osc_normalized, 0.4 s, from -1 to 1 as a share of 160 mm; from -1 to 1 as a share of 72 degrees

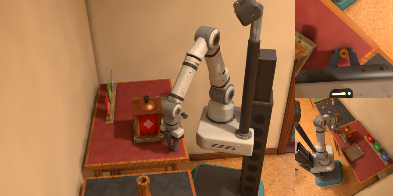R 250 393 14, 1 1 -100, -90 43 0, 26. Base. Camera -48 1533 997, 29 -81 -51, -95 -30 -6

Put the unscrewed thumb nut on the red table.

[0.000, 0.000, 0.000, 0.000, 0.000, 0.000, 0.24, 0.000, 0.000, 0.000]
